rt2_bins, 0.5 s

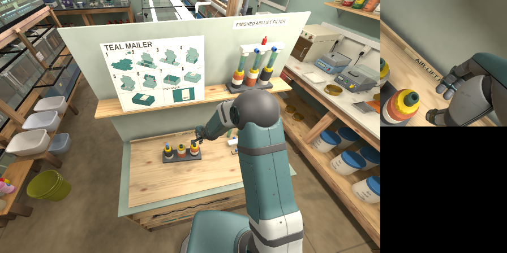R 542 261 1069, 0 0 -100, 89 45 0, 29, tips 15 25 125, 22 68 125, 4 69 125. Base. Head 14 49. Camera 15 191 1808, 63 15 -76, 23 -97 0

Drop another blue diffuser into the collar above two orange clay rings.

0 160 41 110 127 128 85 179 128 128 128 128 128 128 128 128 128 128 128 128 128 128
